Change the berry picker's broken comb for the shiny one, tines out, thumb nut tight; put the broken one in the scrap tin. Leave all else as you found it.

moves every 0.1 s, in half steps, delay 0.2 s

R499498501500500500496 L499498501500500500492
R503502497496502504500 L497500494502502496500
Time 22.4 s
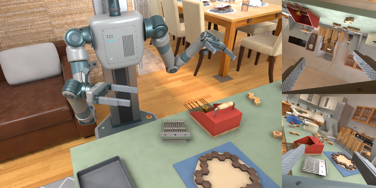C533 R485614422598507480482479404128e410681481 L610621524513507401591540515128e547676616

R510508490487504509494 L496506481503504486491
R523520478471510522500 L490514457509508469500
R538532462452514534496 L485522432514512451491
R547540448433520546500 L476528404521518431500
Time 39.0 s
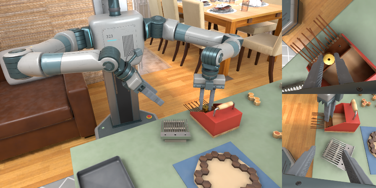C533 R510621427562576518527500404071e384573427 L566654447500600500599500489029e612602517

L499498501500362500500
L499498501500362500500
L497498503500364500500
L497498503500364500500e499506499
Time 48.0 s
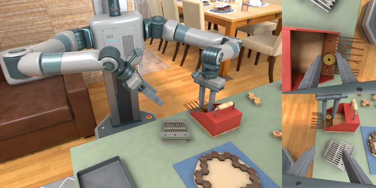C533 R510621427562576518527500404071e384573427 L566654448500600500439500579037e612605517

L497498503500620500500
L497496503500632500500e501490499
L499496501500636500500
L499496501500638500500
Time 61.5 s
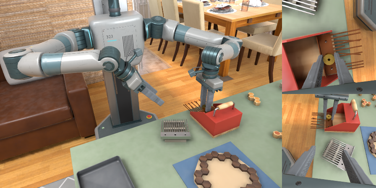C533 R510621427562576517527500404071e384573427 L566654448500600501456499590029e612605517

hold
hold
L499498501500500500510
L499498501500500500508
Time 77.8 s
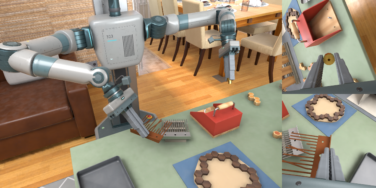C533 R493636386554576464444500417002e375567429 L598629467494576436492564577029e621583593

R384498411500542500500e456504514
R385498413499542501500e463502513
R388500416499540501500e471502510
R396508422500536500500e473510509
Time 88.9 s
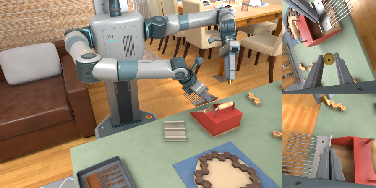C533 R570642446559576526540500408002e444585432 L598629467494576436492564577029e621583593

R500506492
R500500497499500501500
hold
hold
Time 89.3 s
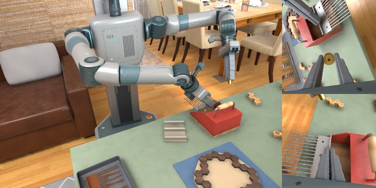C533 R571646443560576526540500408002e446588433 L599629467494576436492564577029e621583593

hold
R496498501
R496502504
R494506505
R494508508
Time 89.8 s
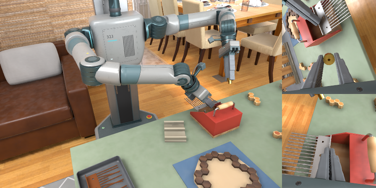C533 R571646442559577525540499408002e447588433 L599629467494576436492564577029e621583593

R493508507
R494508505503500500500
R496508504
R497510503
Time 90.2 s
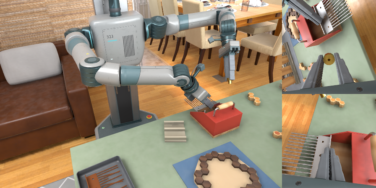C533 R571647443559577525540499408002e446589433 L599629467494576436492564577029e621583593

R497510503
R497512503
R497510503
R497510503
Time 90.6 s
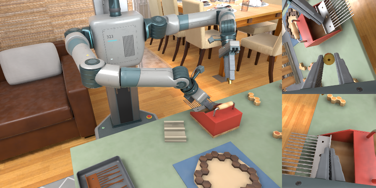C533 R570650444559577526540501408002e446590433 L599629467494576436492564577029e621583593

R497510500
R497510500
R497510500
R497510503
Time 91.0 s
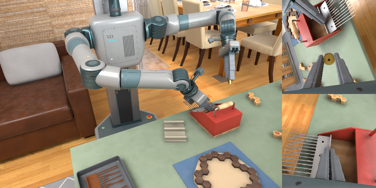C533 R570652444559577526540501408002e446592433 L599629467494576436492564577029e621583593

R497510503
R497510503
R497510500
R497512500
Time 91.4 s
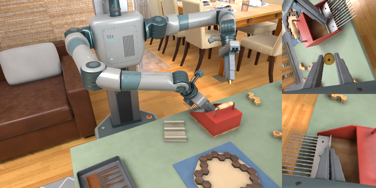C533 R570654444559577526540501408002e446593433 L599629467494576436492564577029e621583593

R497510500
R497506503
hold
hold
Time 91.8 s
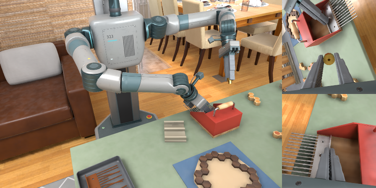C533 R571656443559576526540501408002e446595434 L598629467494576436492564577029e621583593

R499498501
hold
hold
hold
hold
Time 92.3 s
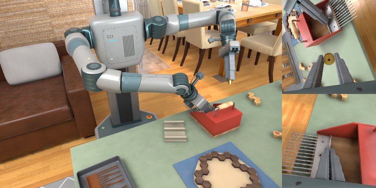C533 R571656443559576526540501408002e446595434 L598629467494576436492564577029e621583593

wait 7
R499498501500500500510
R499498501500500500508
hold
hold
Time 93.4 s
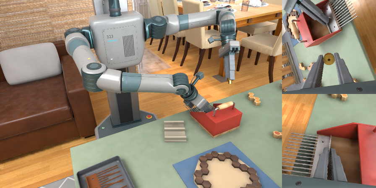C533 R571657443559576526540501408012e446595434 L598629467494576436492564577029e621583593

R497496503
R496494501
R494488503
R492472500 L493498498503498500500
R486452500 L487500495506496500500
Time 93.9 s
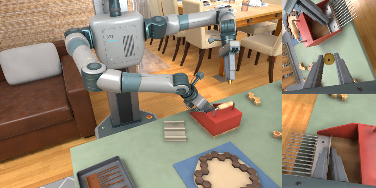C533 R571656444559577526540501408010e446595434 L599629467494576436492564577029e621583593

R470432495 L476506489514490503500
R453420494 L465510483521482505500
R427420495 L453514476528476507500
R404430497 L446514471532472505500
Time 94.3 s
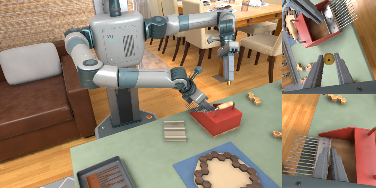C533 R567646443559577526540500408010e442588431 L595630466496581441487558580029e623586586

R384446502500500500500 L442516470534470507500
R371460506500500500512 L440514471535470505500
R364470510 L440516471537470507500
R361474513500498500525e370478485 L440516471537470507500
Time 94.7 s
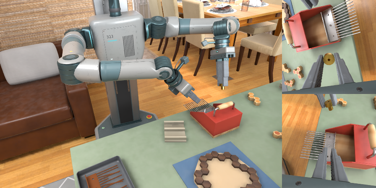C533 R552637443559576525539500408010e429582427 L587633461500590456473543586029e625591568

R359476514e370476493 L439516473537470507500
R361476513501498501513e370482499 L439516473535470508500e469508367
R369478513 L441522473534470507500
R384478510501500501522 L446528471532472505500e464502394
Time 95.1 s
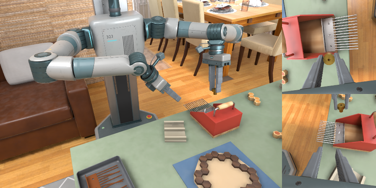C533 R528632444560576525539499408048e406577424 L577636456503597477455522587029e622595542

R411486510 L454540472527478505500e466508414
R438490507 L466544472520482503500e471510434
R466494505 L475540477511490503500e477518455
L484534483507494502500e484520471
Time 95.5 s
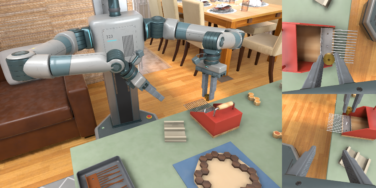C533 R509629446560576525539500408070e386575426 L568642451501600496442504581029e616596522

L490520490e492514486
L494508497
hold
hold
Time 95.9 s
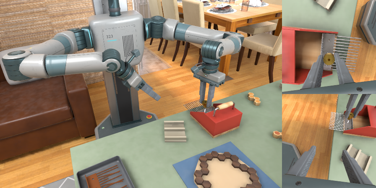C533 R507629446559577525539500408070e382574427 L566648448500600500438500579029e613599516

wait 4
R499500501
L500498503
hold
hold
L499496501
hold
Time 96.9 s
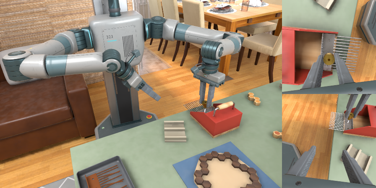C533 R507629446559577525539500408070e382575427 L566648448500600500438500579029e613599516

L499498499
L499502499
L500506497
L500508500
L500510500
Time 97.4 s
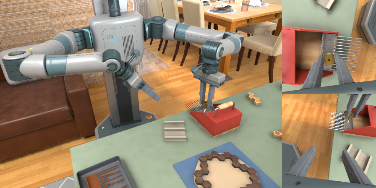C533 R507629446559577525539500408070e382575427 L566648448500600500438500579029e613599516

L499510501
L499510501
L499510501
L499510501
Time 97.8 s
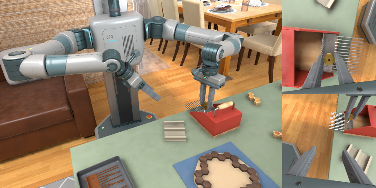C533 R507629446559577525539500408070e382575427 L566651447500600500438500579029e612600516

L499510501
L499510501
L499510501
L499508501
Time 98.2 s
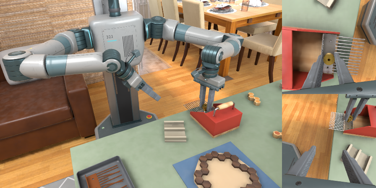C533 R507629446559577525539500408070e382575427 L566653447500600500438500579029e612601517

L499498501
hold
hold
hold
hold
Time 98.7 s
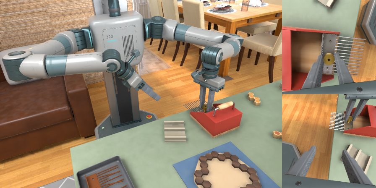C533 R507629446559577525539500408070e382575427 L566654447500600500438500579029e612602517

hold
L499498501500508500500
L499498501500546500500
L499498501500590500500
L499498501500622500500
L499498501500634500500
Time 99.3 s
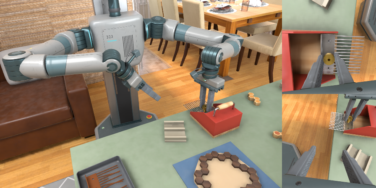C533 R507629446559577525539500408070e382575427 L566654447500600500451500587029e612602517

L499498501500638500500
L499498501500640500500
L499498501501640501500
L499498501501640501500e500490497
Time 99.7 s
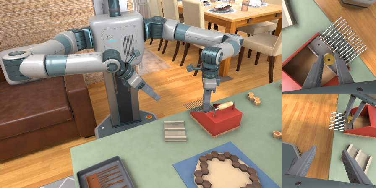C533 R507629446559577525539500408070e382575427 L566654448500600500527500596029e613601517

L499498501500640500500
L499498501500640500500
L499498501500640500500
L499498501500638500500
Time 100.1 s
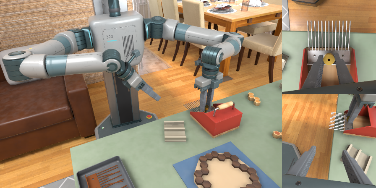C533 R507629446559577525539500408070e382575427 L566654448500600500594500534029e613599517

L499498501500638500500
L499498501500638500500
L499498501500640500500
L499498501500640500500
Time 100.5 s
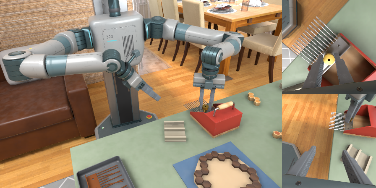C533 R507629446559577525539500408070e382575427 L566654448500600500593500464029e613599517

L499498501500640500500e499490496
L499498501500640500500
L499498501500640500500
L499498501500638500500
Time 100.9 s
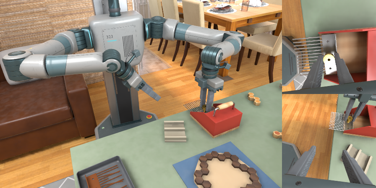C533 R507629446559577525539500408070e382575427 L566654448500600500535500406029e613598517

L499498501500638500500
L499498501500638500500
L499498501500640500500
L499498501500640500500
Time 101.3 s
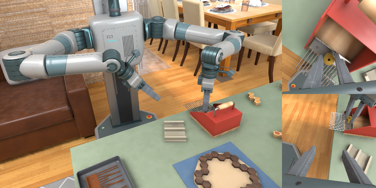C533 R507629446559577525539500408070e382575427 L566654447500600500455500411029e613597518

L499498501500640500500e499492496
L499498501500632500500
L499498501500592500500
L499498501500548500500
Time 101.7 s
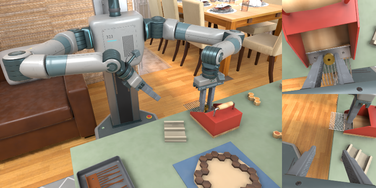C533 R507629446559577525539500408070e382575427 L566654447500600500404500474029e613597518

hold
hold
hold
L499498501500502500510
